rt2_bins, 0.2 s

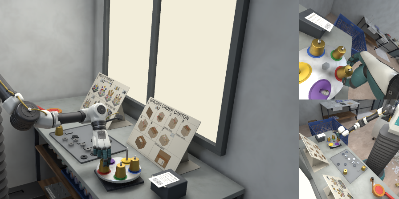R 291 -652 108, 0 0 -100, -57 -82 0, 48, tips 15 15 124, 23 78 126, 6 78 125, -10 41 63, -22 40 58. Base. Camera -661 -1509 827, 79 53 -31, 57 -82 7

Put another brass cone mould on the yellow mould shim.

0 137 139 150 128 128 154 129 128 128 128 128 128 128 128 128 128 128 128 129 129 128 129 128 128 128
